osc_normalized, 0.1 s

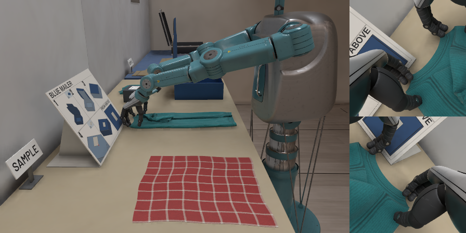R 697 -78 22, -5 0 -100, 97 25 -5, 35, tips 15 22 124, 21 72 125, 4 72 126. L 697 64 21, -4 0 -100, -96 27 4, 36, tips 15 -21 124, 21 -72 126, 4 -72 125. Base. Camera 451 1318 503, 4 -94 -34, -100 -4 -2

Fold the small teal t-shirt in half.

[-0.001, -0.003, -0.006, 0.000, 0.000, 0.000, 0.26, 0.000, 0.000, 0.000, 0.000, 0.000, 0.000, 0.000, 0.000, 0.000, -0.003, 0.005, -0.005, 0.000, 0.000, 0.000, 0.25, 0.000, 0.000, 0.000, 0.000, 0.000, 0.000, 0.000, 0.000, 0.000, 0.000, 0.000, 0.000]
